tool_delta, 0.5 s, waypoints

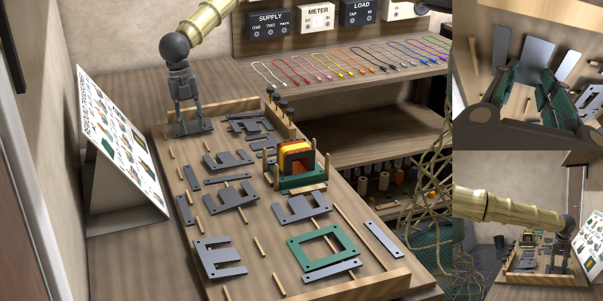R -136 678 1314, 14 98 -15, 98 -11 18, 39. Camera 728, -3 51 86, 100 5 0

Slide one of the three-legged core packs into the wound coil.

R336593473504503496490
